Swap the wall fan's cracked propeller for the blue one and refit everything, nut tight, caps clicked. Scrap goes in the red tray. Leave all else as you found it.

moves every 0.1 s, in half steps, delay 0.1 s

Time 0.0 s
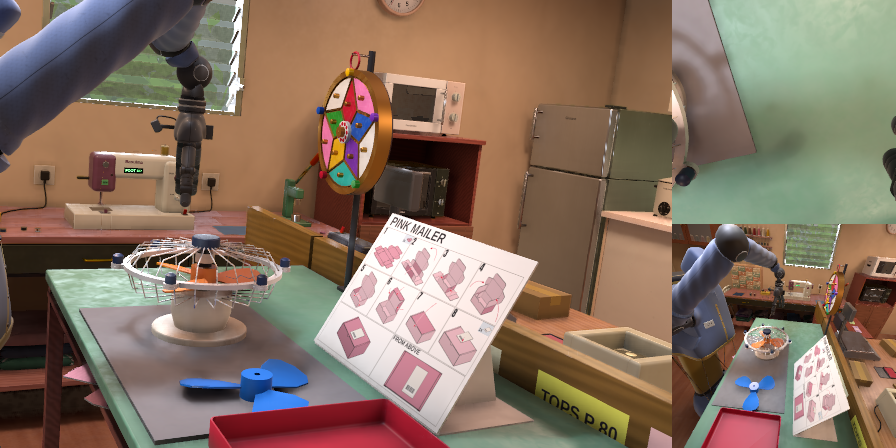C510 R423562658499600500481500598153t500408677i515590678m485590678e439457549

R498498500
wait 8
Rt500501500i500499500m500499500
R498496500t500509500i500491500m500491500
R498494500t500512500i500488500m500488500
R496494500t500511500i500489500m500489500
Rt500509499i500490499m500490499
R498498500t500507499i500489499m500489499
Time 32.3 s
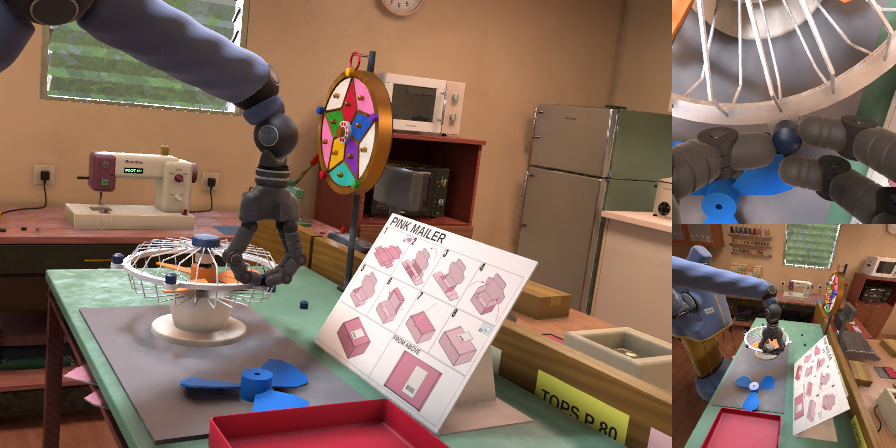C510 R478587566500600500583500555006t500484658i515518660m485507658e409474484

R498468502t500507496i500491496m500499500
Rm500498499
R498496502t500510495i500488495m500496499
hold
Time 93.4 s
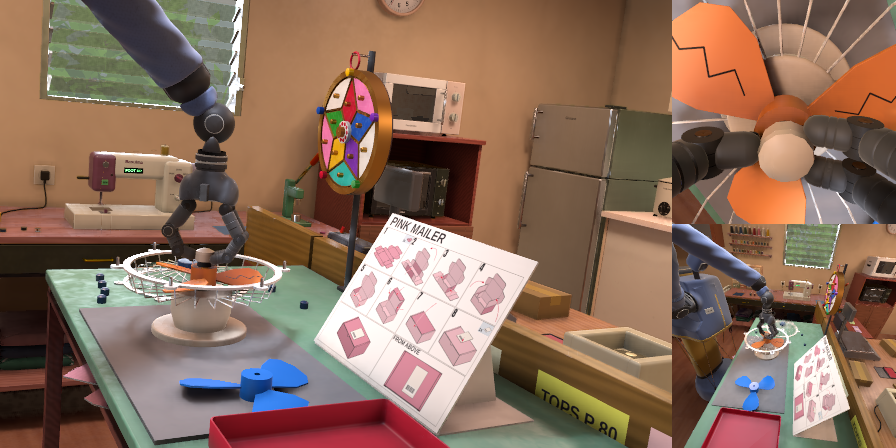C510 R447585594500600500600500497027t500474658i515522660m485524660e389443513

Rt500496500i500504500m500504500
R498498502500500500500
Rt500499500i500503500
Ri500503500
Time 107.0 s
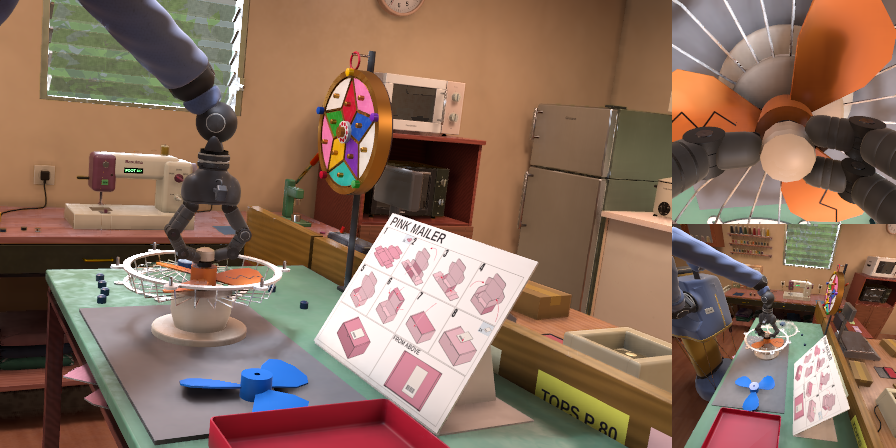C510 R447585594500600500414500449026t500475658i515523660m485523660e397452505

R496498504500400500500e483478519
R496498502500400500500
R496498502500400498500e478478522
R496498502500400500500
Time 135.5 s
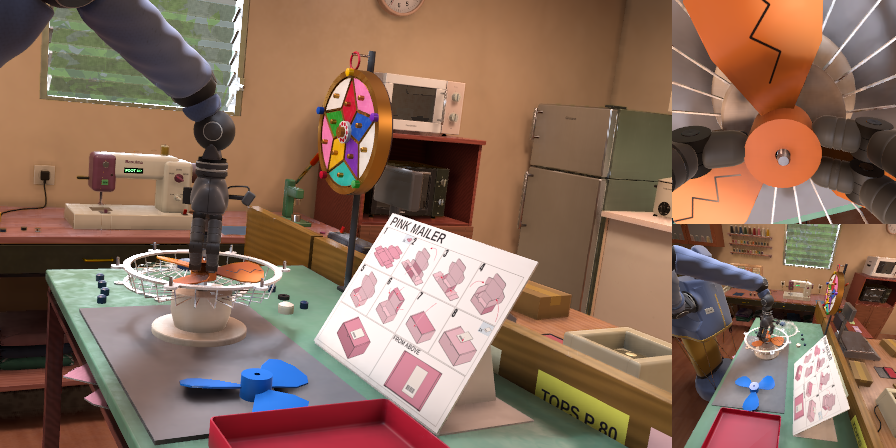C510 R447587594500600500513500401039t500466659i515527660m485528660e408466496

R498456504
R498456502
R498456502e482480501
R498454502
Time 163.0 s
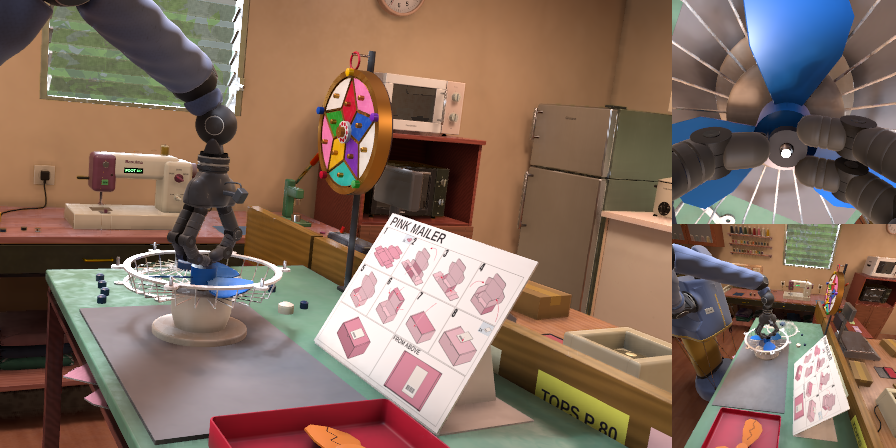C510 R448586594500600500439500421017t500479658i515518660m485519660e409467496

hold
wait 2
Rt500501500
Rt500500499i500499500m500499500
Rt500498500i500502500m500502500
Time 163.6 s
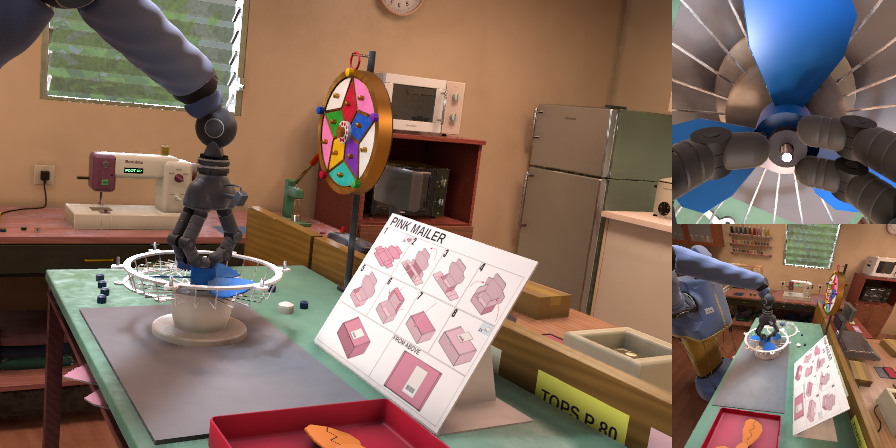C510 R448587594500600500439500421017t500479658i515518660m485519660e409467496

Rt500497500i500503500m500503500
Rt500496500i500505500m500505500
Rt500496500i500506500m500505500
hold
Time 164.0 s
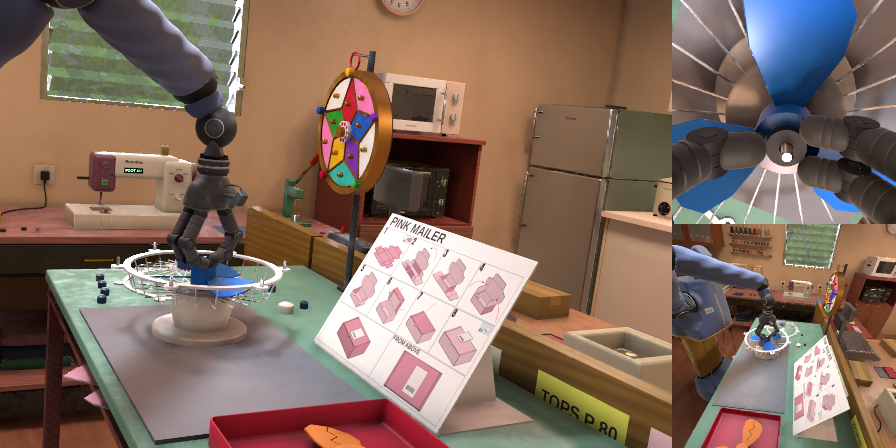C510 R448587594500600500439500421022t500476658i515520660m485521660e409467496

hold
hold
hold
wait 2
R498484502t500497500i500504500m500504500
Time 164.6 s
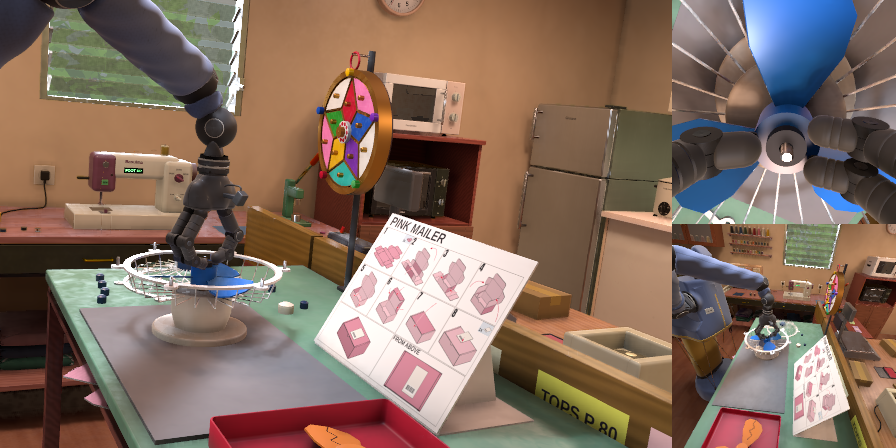C510 R448587594500600500439500421029t500473658i515525660m485525660e409467496

R498468502
R498442502m500503500e478474500
R501426510500496500500t500499501
R521434540500480500500
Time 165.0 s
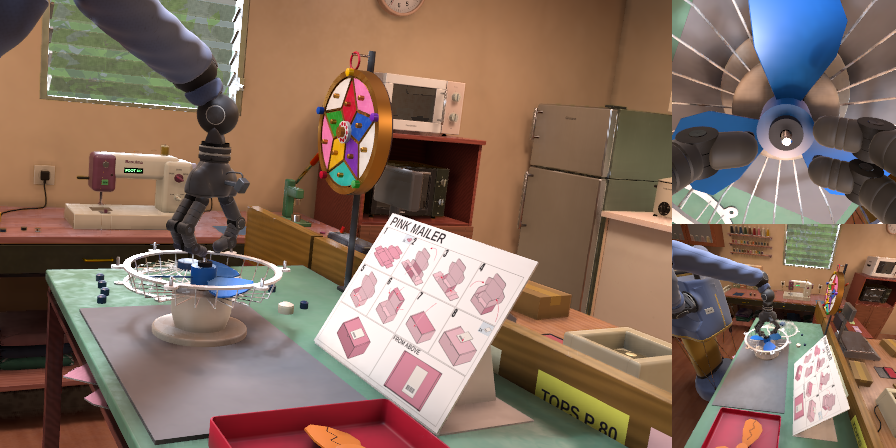C510 R448577595500600501440500420035t500471658i515528660m485528660e405462496

R543460569498462500500
R558486587498454500500
R559500591500452500500e514496605
R558504589500452498500e512502605
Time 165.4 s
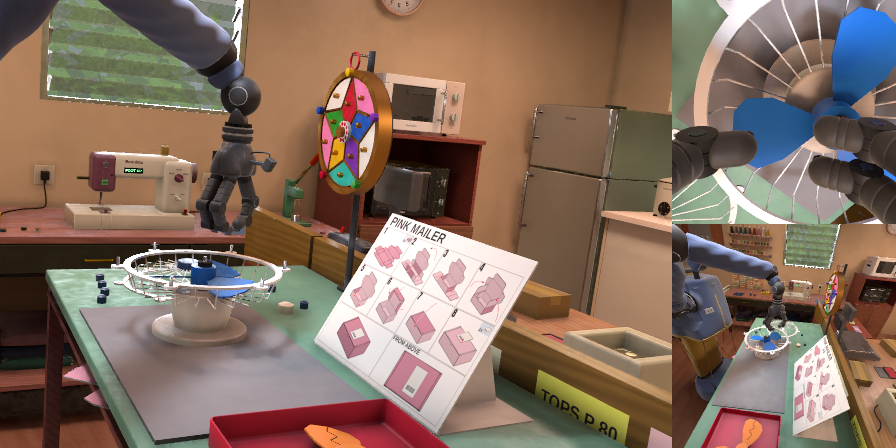C510 R458572609499600500462499407036t500471659i515529660m485528660e406459511

R556504588500450498500e514508605
R556510588502450498500e514514605
R558516587502452498500
R556526584500454498500
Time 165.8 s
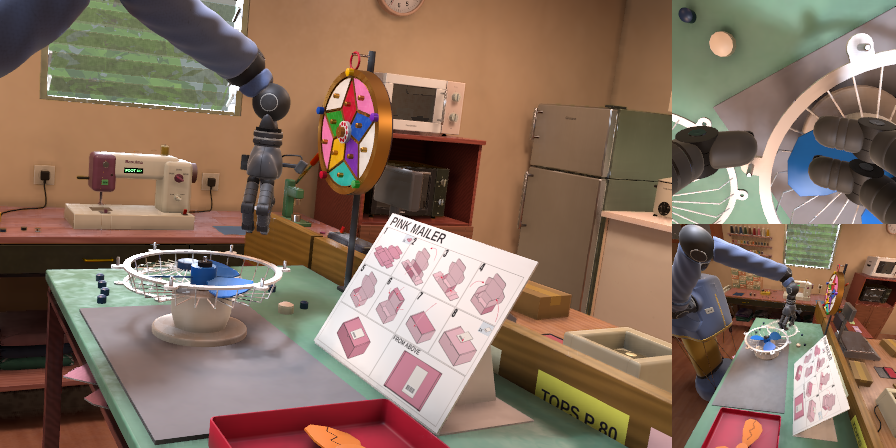C510 R470574627499600500498500400036t500471659i515529660m485528660e408460534

R552540580500456498500
R545560572502462498500e538566575
R538576557502470498500e546576554
R527592538502478498500
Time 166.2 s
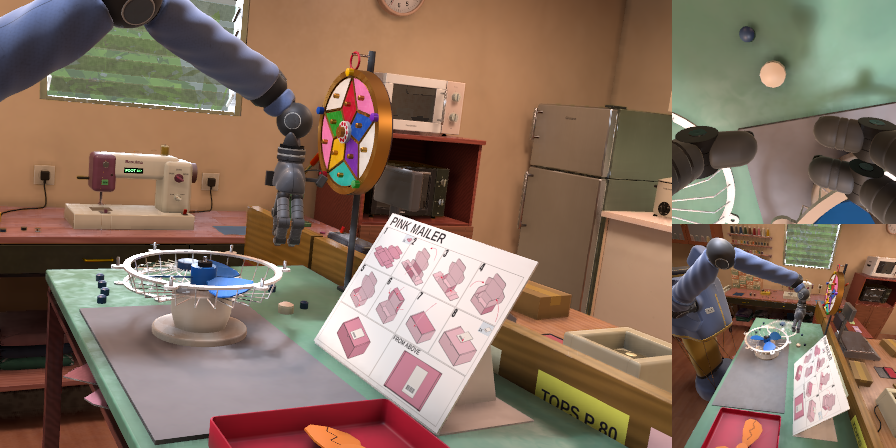C510 R482586644499600500530500405036t500471659i515529660m485528660e414472558

R514598525500486496500e545576521
R505596514502492496500e548578502
R500588504e542570497
R498564500
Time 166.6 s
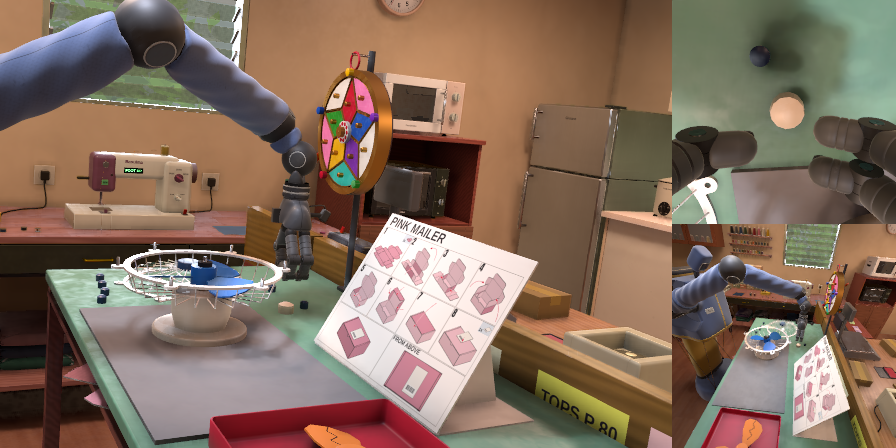C510 R485604648500600500537500407036t500471659i515529660m485528660e420482560

R496538502
R496514502
hold
R498498500
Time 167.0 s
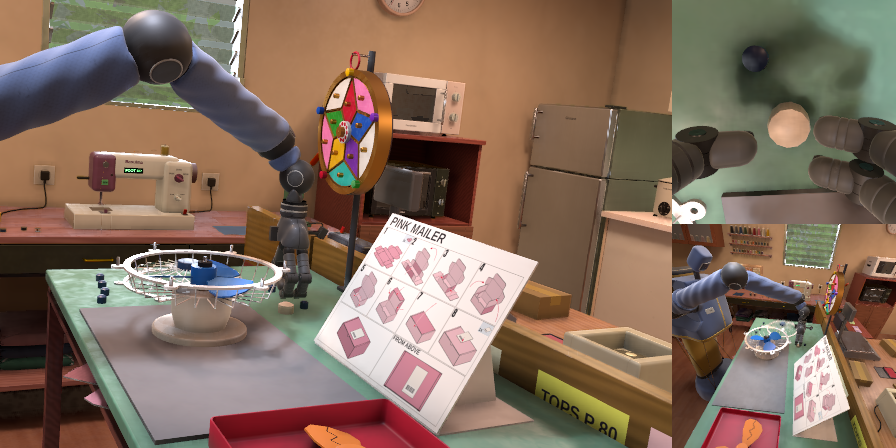C510 R485612648500600500537500407036t500471659i515529660m485528660e424488559

hold
hold
hold
R500508502
R502522500
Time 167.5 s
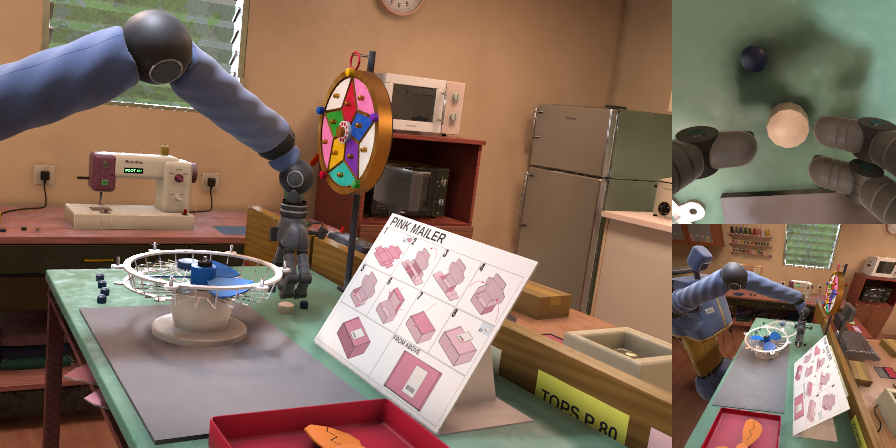C510 R485612648500600501537500407036t500471659i515529660m485528660e424489559

R502534500
R500540502
R496532502
R496518502
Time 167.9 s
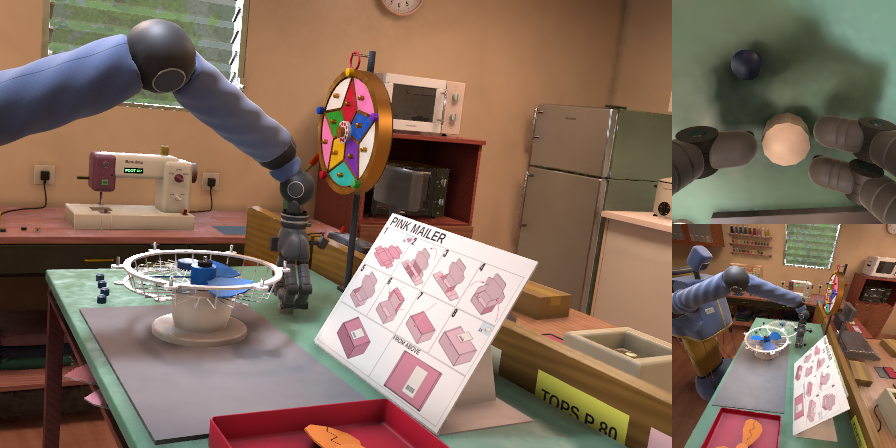C510 R485619648500600500537500407036t500471659i515529660m485528660e426493560

hold
R498500502
Rt500505500i500496500m500496500
Rt500506500i500495500m500495500
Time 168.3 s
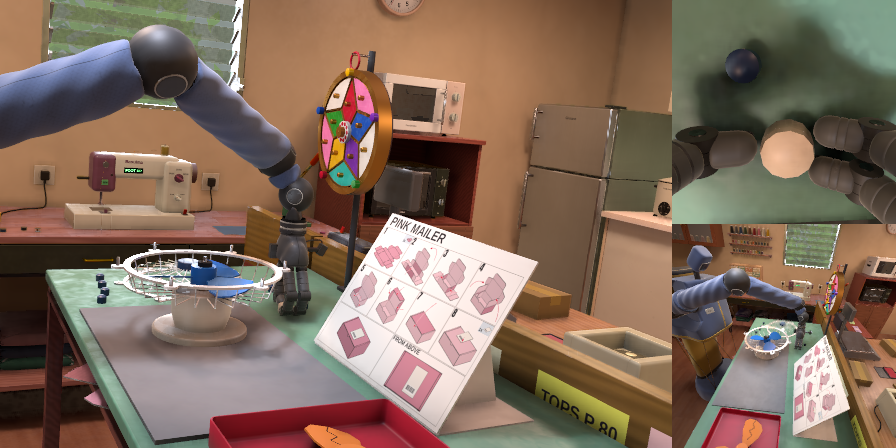C510 R485622648500600500537500407035t500471659i515529660m485528660e427494560

hold
Rt500498500i500495500m500501500
Rt500500498i500499499m500499499
Rt500503497i500498498m500496498
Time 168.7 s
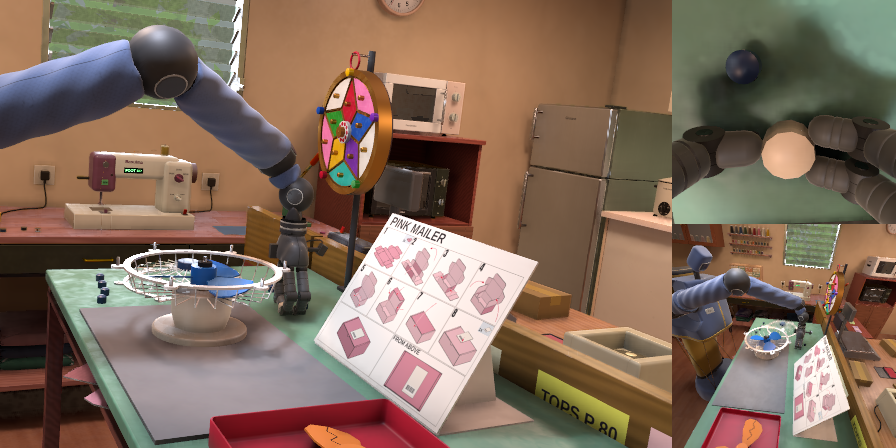C510 R485622648500600501537500407029t500474659i515525660m485526660e427494560

Rt500506497i500497498m500494498
Rt500504498i500498499m500496499
Rt500504499i500497499m500496499
hold
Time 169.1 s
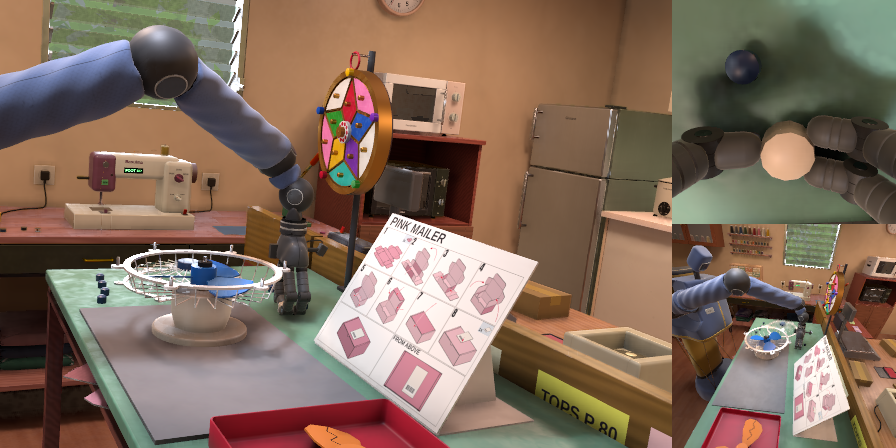C510 R485622648500600501537500407028t500474658i515524659m485524659e427494560

Rt500505499
Ri500496500m500496499
Ri500496499
R498496500t500505498m500495498
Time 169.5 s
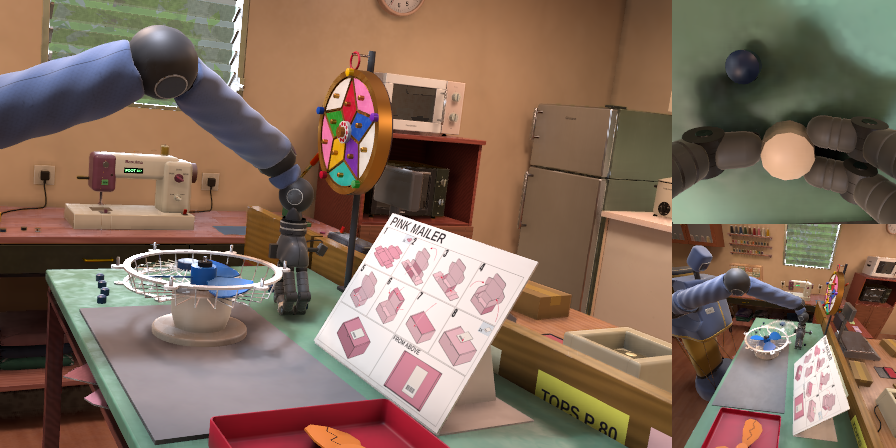C510 R485622648500600501537500407027t500475658i515524660m485524660e427494560

R498484500t500506498i500495498m500494498
R496466502
R496434502
R496410500498500500500
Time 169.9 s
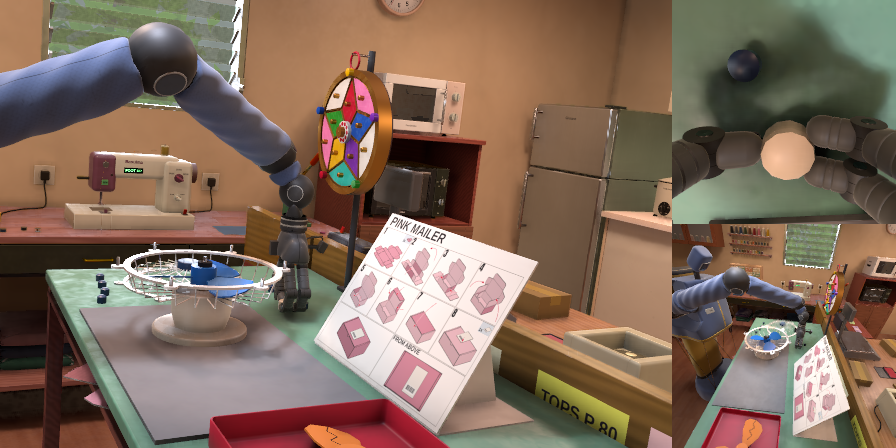C510 R485617648500600501537501407027t500475658i515524660m485524660e425490559

R494392496498498500500i500495498
R489390489500492500500t500507497m500493498
R480392472500484502500
R469402458498476502500
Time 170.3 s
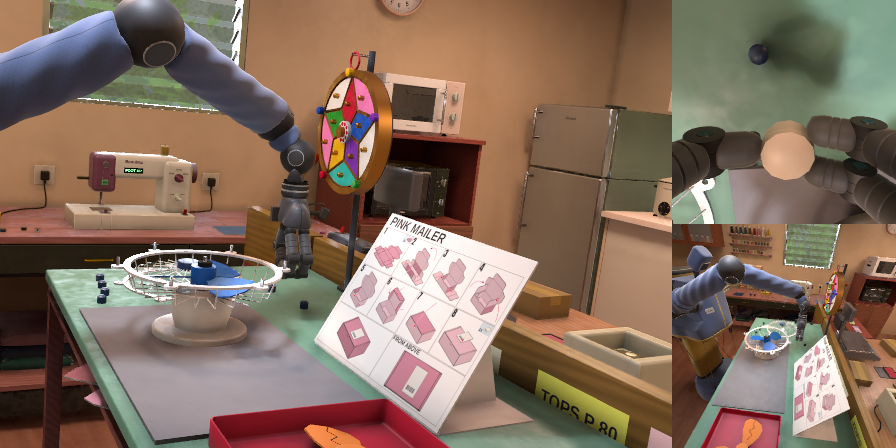C510 R484595646501600501540500409027t500475658i515524660m485524660e418477555

R454418442498468500500
R445434428500460500500
R438454417500454502500
R436468411498452502500
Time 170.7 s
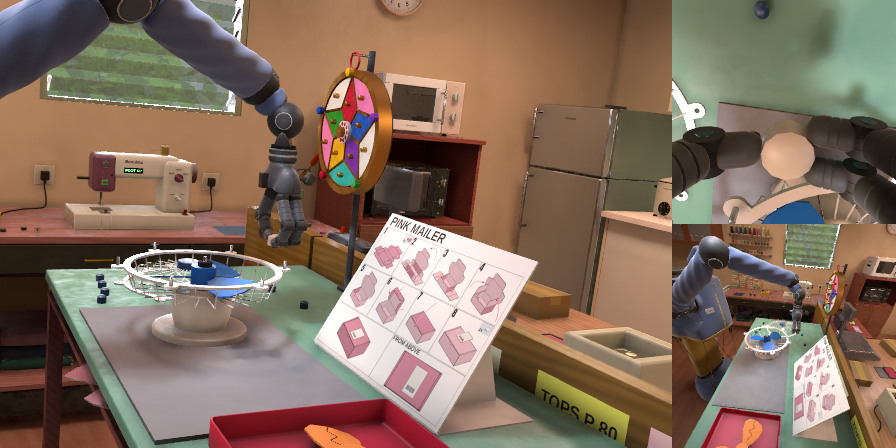C510 R474579632501600501562500422027t500475658i515524660m485524660e409462539

R432480411498450502500
R432484411498450502500
R432488411498448502500
R432490411498448502500e456464418
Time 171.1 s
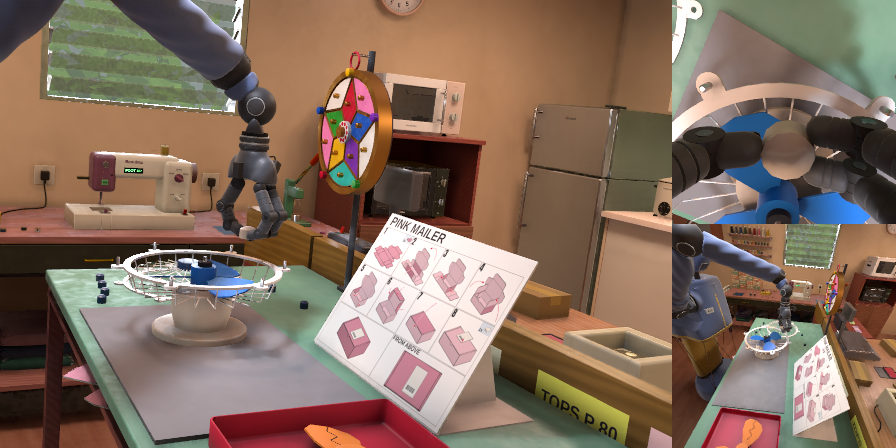C510 R460575613501600500586499449027t500475658i515524660m485524660e400452520

R436498415500452502500e460472423
R443506426500458502500
R462518451498472502500
R480522476498488502500
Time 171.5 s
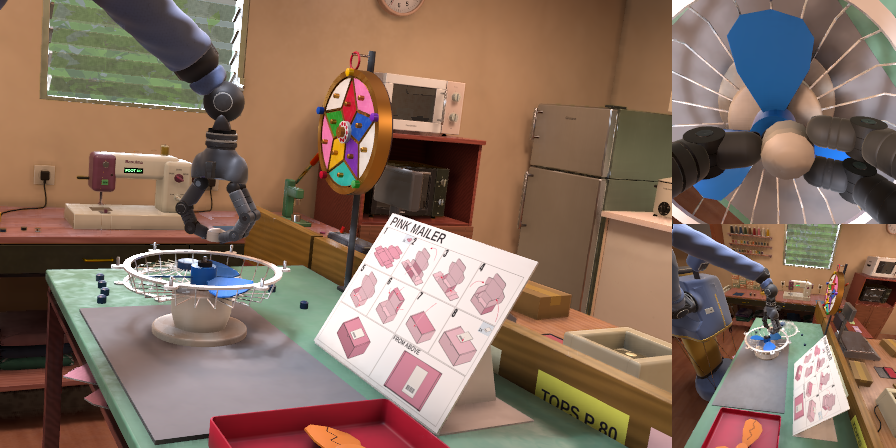C510 R448576596501600501598499480027t500475658i515524660m485524660e393448505

R492516495498496502500
hold
hold
hold
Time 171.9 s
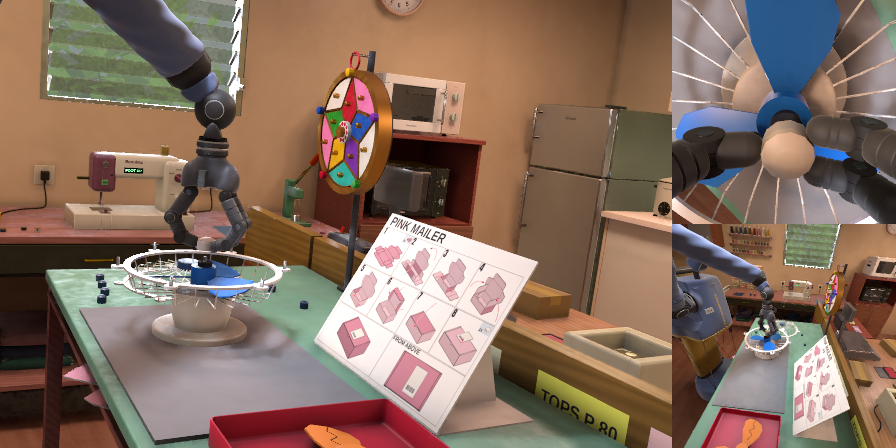C510 R447579594500600500599500484027t500475658i515524660m485524660e393448505

hold
R498506504
R496514506
R496516504
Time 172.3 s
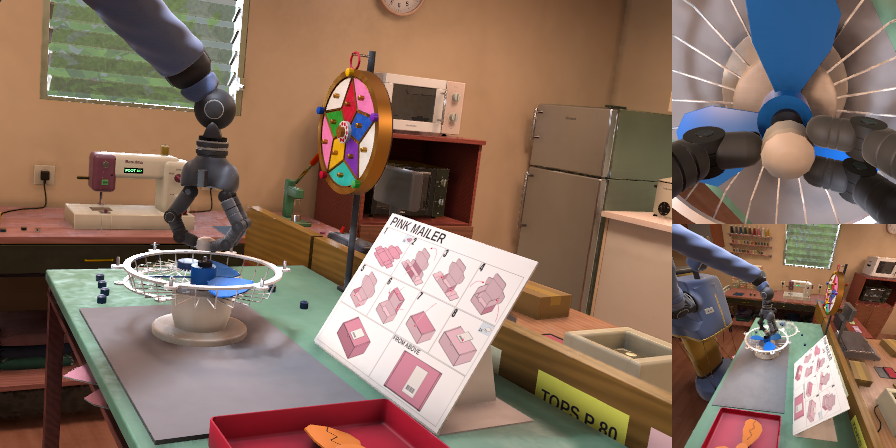C510 R447579594500600500599500483027t500475658i515524660m485524660e393448505

R498514502
R498510502
R496508502
hold
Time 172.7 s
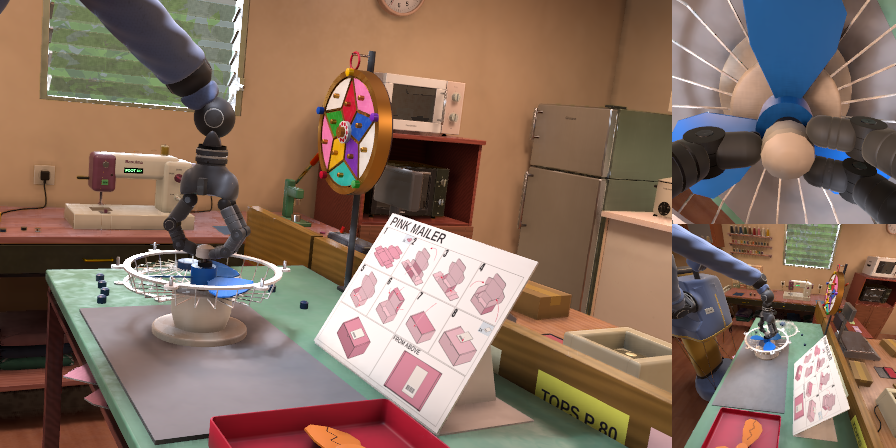C510 R447583595500600500599500483027t500475658i515524660m485524660e396450505

R498500502
hold
hold
R498498502500526500500t500506498i500494498m500493496
R498498502500556500500
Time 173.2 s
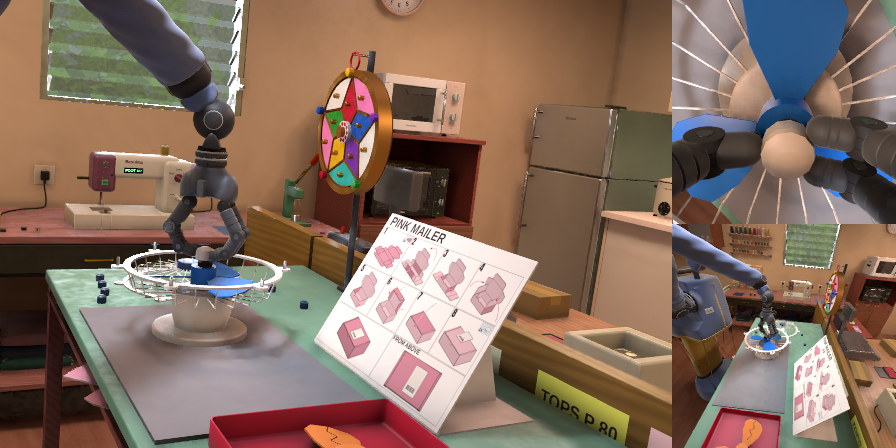C510 R446584595500600500598500482027t500475658i515524660m485524660e396451505

R500498502500580500500e519522487
R500498504500594500500
R500498504500602500500
R500498502500604500500e523526486
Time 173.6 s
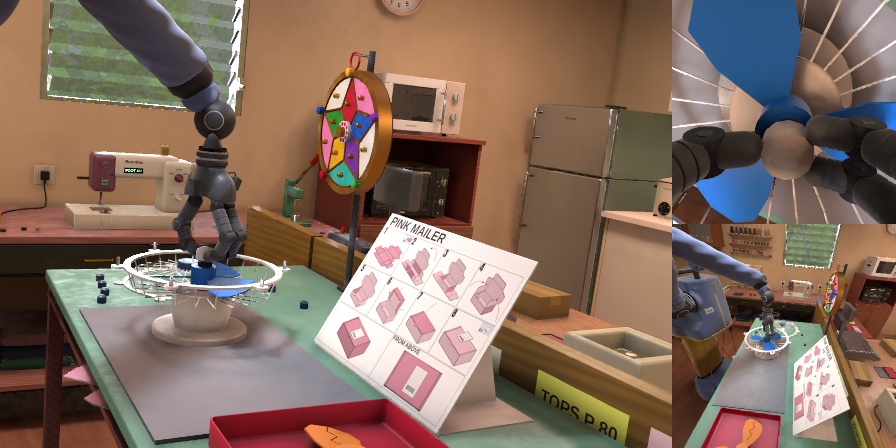C510 R447584595500600500570500429027t500475659i515523660m485524660e401456502

R500498502500602498500
R500498502498600498500
R500498502500600500500
R500498502500600500500e519526489
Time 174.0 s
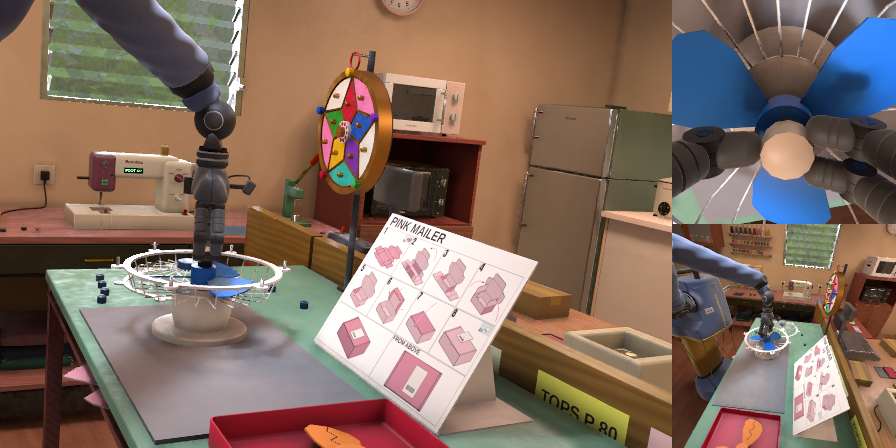C510 R447584595500600500503500400027t500475659i515523660m485524660e405461498

R500498500500598500500
R498498500500598500500
R498498500500598500500e519524489
R498498500500600500500
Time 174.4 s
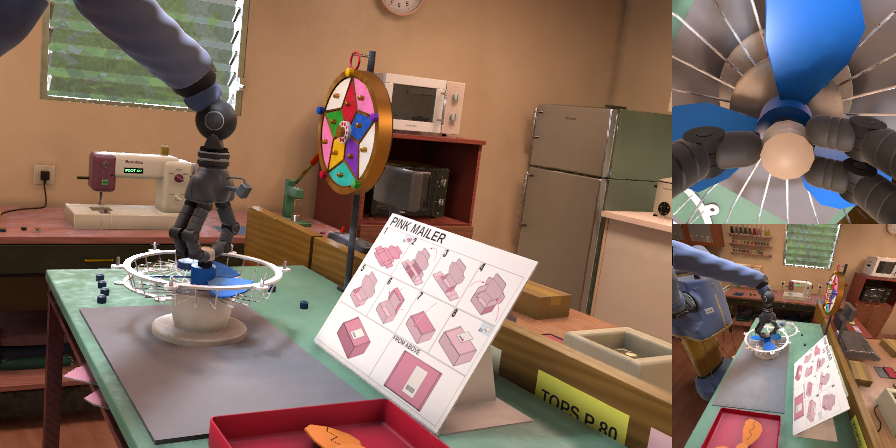C510 R448584595500600500443500418027t500475659i515523660m485524660e407465496

R498498500498600500500
R498498500500598500500e515524493
R498498500500598500500
R498496500500598500500
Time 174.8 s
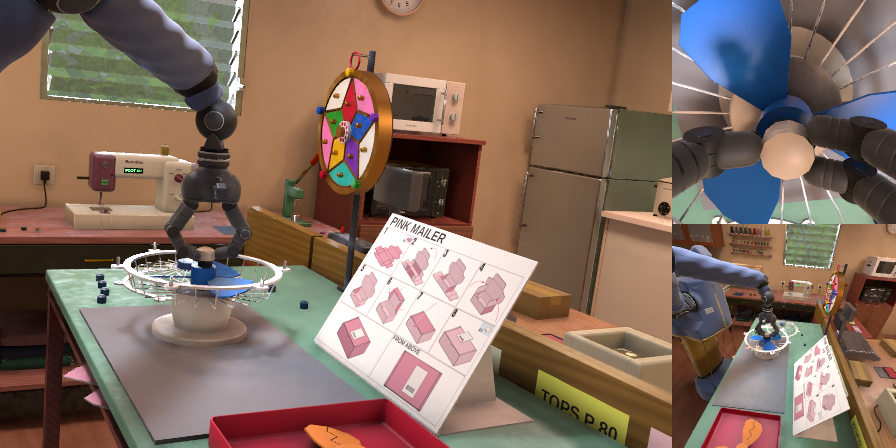C510 R448584594500600500401500486027t500475659i515523660m485524660e411470494

R498498500500598500500e515522493
R496498500500600500500
R496498500500600500500
R496498500500598500500e513522493
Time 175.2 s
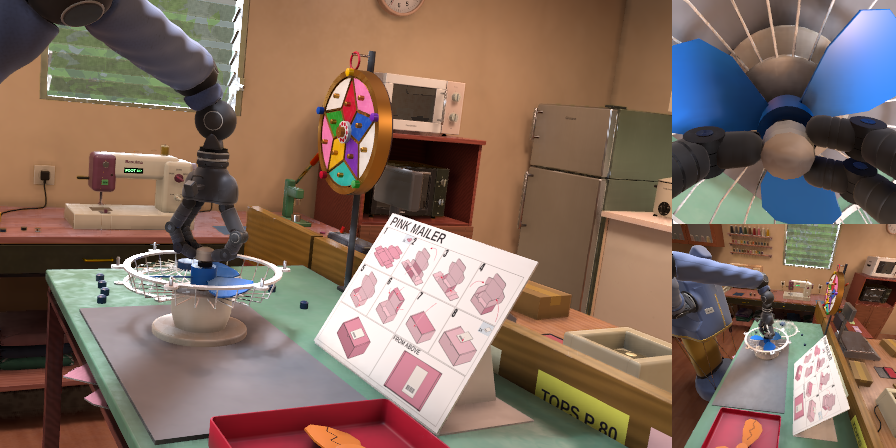C510 R447584594500600500412500548027t500475659i515523660m485524660e413473493

R496498502500598500500
R496498502500598500500e510518495
R496496502500600500500
R496498502500598500500
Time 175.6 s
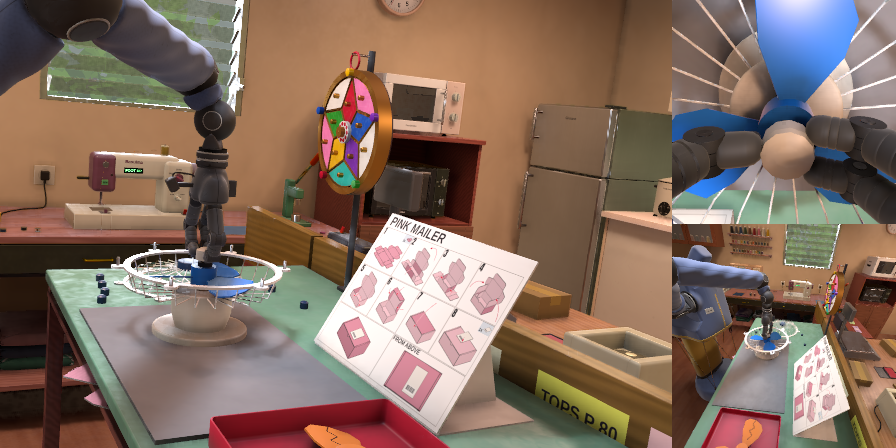C510 R447584594500600500466500594027t500475659i515523660m485524660e415477491

R496498502500594500500e510520495
R496496502500592500500e504508498
R496498504500592500500e492486503
R496498504500592500500e494488504
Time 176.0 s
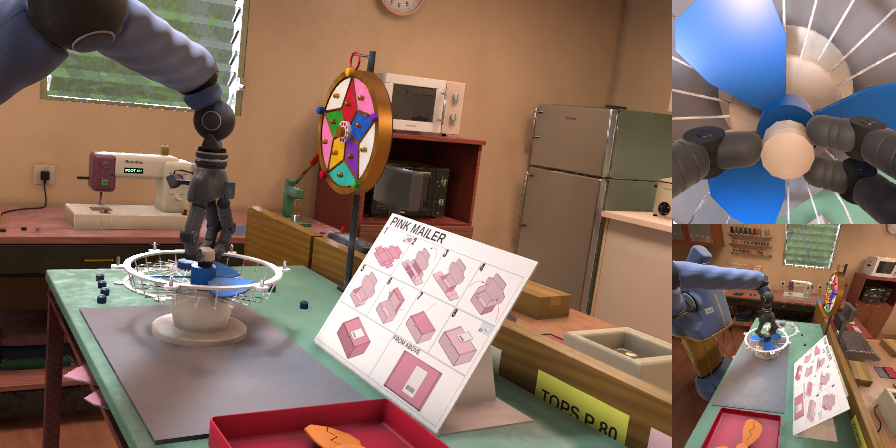C510 R447584594500600500542500591027t500475659i515523660m485524660e416479491

R496496504500590498500e500500500
R498498504500582498500e490482505
R498498502500572500500t500505498i500496498m500495498e473456512
R496496502500546500500t500502500i500499500m500498500e479466510
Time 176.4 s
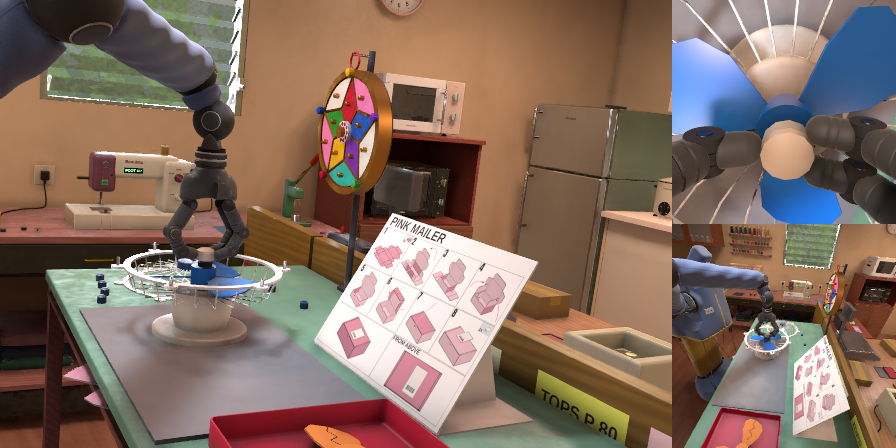C510 R446584594500600500588500548027t500475659i515523660m485524659e413474493

R498496502500522500500t500499500i500501500m500501500
Rt500498500i500502500m500502500
R498498502t500496500i500503500m500503500
R496498502500500498500i500503500m500503500
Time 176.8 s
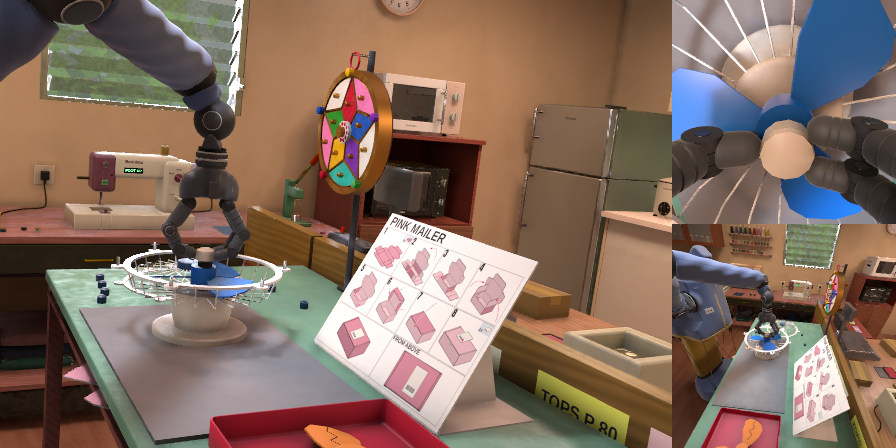C510 R446584594499600500594500534030t500473659i515525660m485526660e412472493

hold
Ri500502500
R498496502500496500500
R498498500500474500500
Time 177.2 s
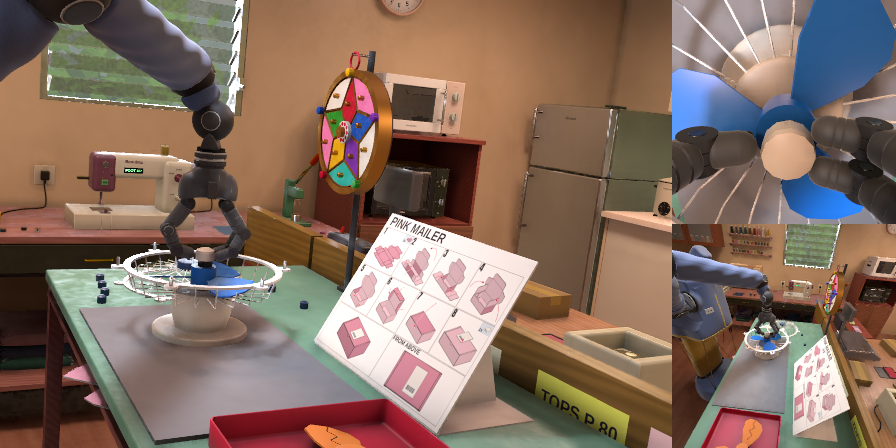C510 R446584594500600500594500534035t500470659i515527660m485528660e412472493

R498498500500446500500e494490504
R498498500500424500500
R498496502500410500500e489482507
R500498500500402500500
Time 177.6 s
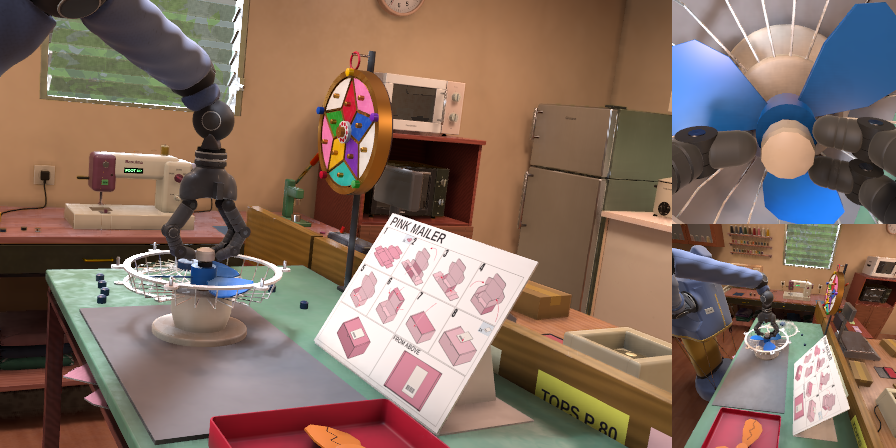C510 R446584594500600500577500564036t500470659i515528660m485528660e410470494

R500498500500400500500e487482509
R500498500498402500500
R500498502498402500500e487480513
R500496504500402500500
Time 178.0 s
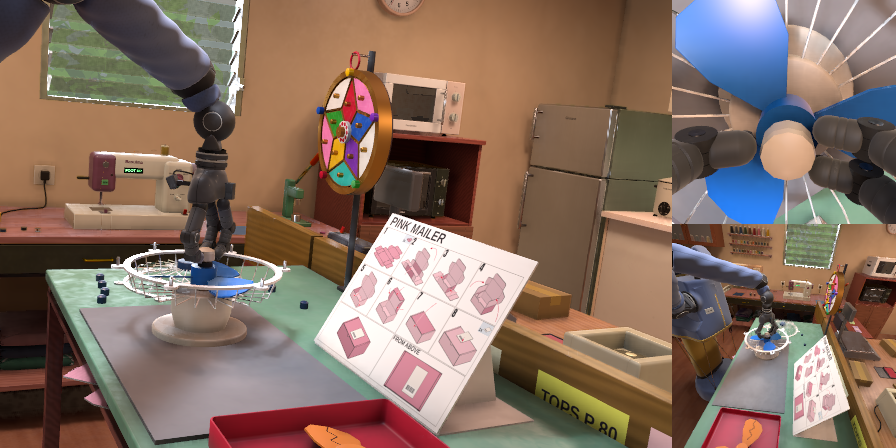C510 R447584594500600500516500599036t500470659i515528660m485528660e407466496

R500498502500402500500e487482509
R500498502500402500500
R500498502500400500500e485480513
R498498502500400500500
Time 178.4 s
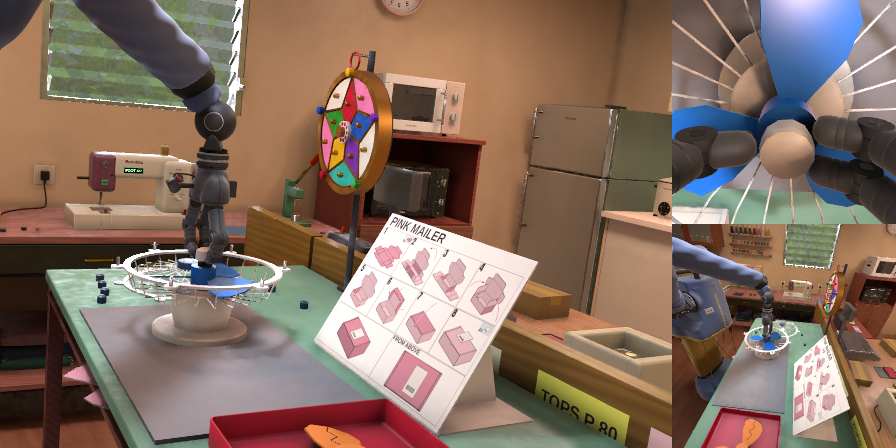C510 R447584594500600500439500579036t500470659i515528660m485528660e403460499

R498498502500402500500e485478515
R498496504500402500500
R498498504500402500500
R498498504500400500500e485480517
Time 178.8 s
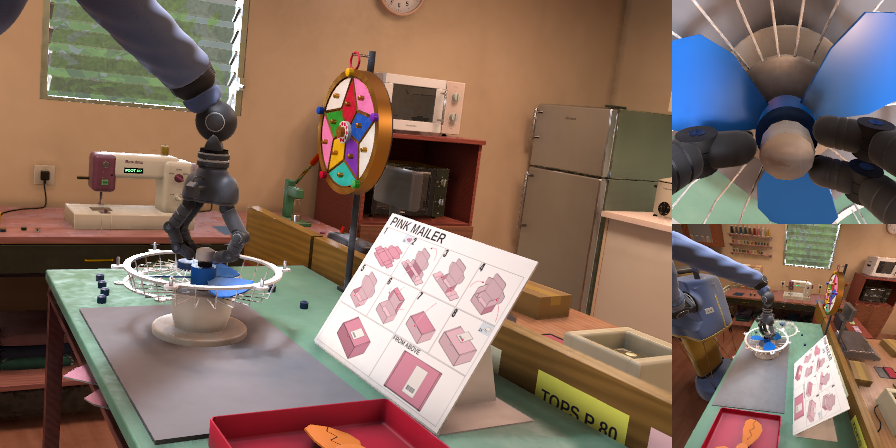C510 R447584594500600500402500518036t500470659i515528660m485528660e400455502

R498498502500398500500
R498496504500398500500e480476523
R496498504500398500500
R496498504500398500500e480478521
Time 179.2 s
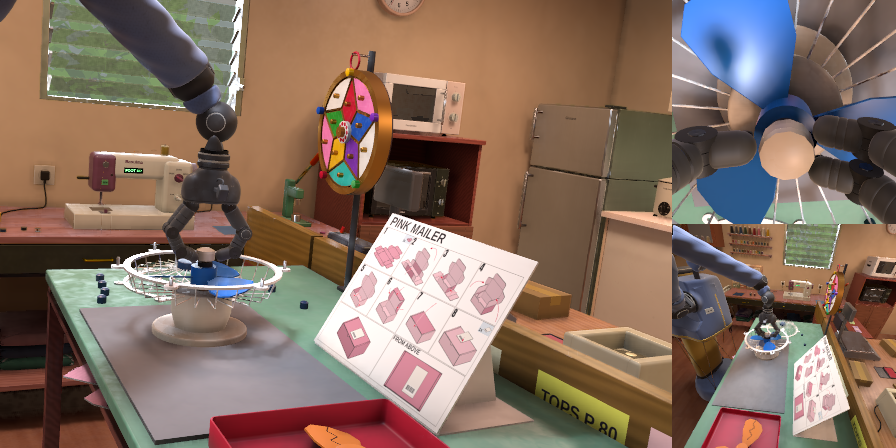C510 R447584594499600500411499454036t500470659i515528660m485528660e397451506

R496498502500398500500
R496496502500396500500e478478522
R496498502500396500500
R496498502500398500500e478478524
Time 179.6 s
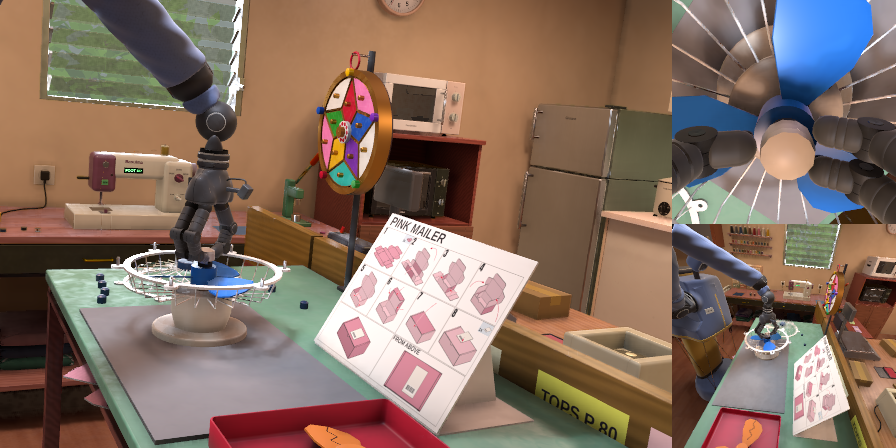C510 R447585595500600500476499403036t500470659i515528660m485528660e390444512

R496498502500398500500
R496498502500396500500e478480526
R496498500502398500500
R496498500502400500500
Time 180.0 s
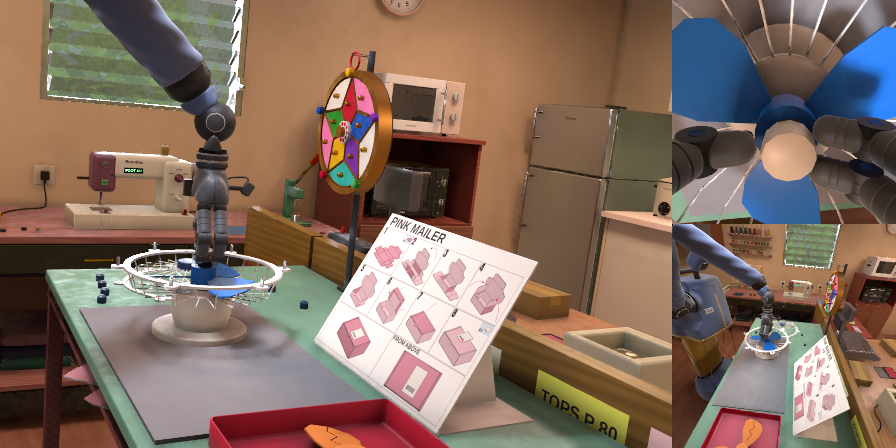C510 R447585595500600500541500409036t500470659i515528660m485528660e386441517

R496498500500402500500e493492512
R498496502500410500500e513508491
R498498500500420500500t500503500i500498500m500498500e533528466
R498498498500444500500t500506500i500495500m500495500e535532463
